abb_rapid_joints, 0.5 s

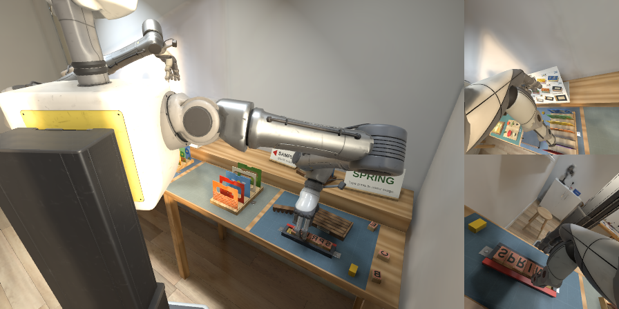R joints -17 83 -19 114 99 -86 -131, 216 -543 66, -4 -1 -100, -84 54 3, 57, tips 13 14 134, 25 87 135, 7 87 135, -11 44 71. L joints 85 40 -51 104 60 -102 72, 689 57 523, 0 0 -100, -100 0 0, 104, tips 9 10 133, 25 -112 135, 6 -113 135, -11 -113 131. Torso joints 840. Base. Camera -435 -365 701, 88 11 -45, 11 -99 -3
T_ROB_R: MoveAbsJ [-17.1,82.8,-19.4,113.5,98.7,-85.6,-131.5], vmax, fine, tool0;
T_ROB_R: g_MoveTo 56.9;
T_ROB_R: Set_thumb [12.6,14.3,134.1];
T_ROB_R: Set_index [25.4,87.4,135.4];
T_ROB_R: Set_middle [7.0,87.3,135.1];
T_ROB_R: Set_ring [-10.8,43.6,70.9];
T_ROB_L: MoveAbsJ [85.0,39.7,-50.6,103.7,59.9,-101.8,71.7], vmax, fine, tool0;
T_ROB_L: g_MoveTo 103.7;
T_ROB_L: Set_thumb [8.8,9.9,133.1];
T_ROB_L: Set_index [24.9,-112.5,134.8];
T_ROB_L: Set_middle [6.5,-112.5,135.3];
T_ROB_L: Set_ring [-11.4,-113.3,131.3];
Set_torso [840.2];
Set_base [0.0,0.0,0.0];

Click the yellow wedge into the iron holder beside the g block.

T_ROB_R: MoveAbsJ [-36.8,90.4,-12.2,102.6,104.3,-76.1,-154.1], vmax, fine, tool0;
T_ROB_R: Set_thumb [12.6,13.9,134.1];
T_ROB_R: Set_index [25.4,86.8,135.5];
T_ROB_R: Set_middle [7.0,87.5,135.2];
T_ROB_R: Set_ring [-10.7,43.7,71.1];
T_ROB_L: MoveAbsJ [85.0,39.7,-50.6,103.6,59.8,-101.8,71.6], vmax, fine, tool0;
